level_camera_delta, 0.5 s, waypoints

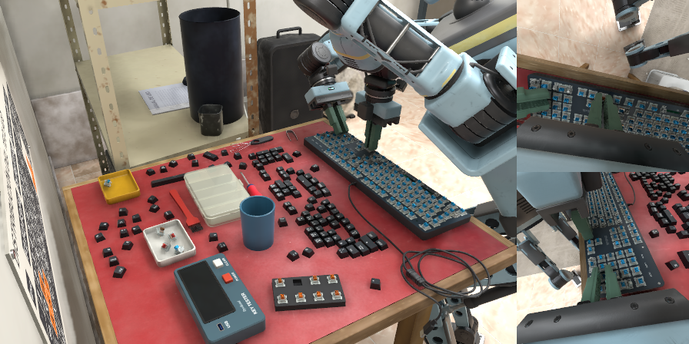R 203 557 1070, 30 68 -67, -89 -5 -45, 10. L 265 558 990, -4 100 -2, 46 0 -89, 6. Base. Camera 1346, -1 54 84, 100 2 0

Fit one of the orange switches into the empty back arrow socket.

R501511501502498500499 L499503500500500500494 B500500500
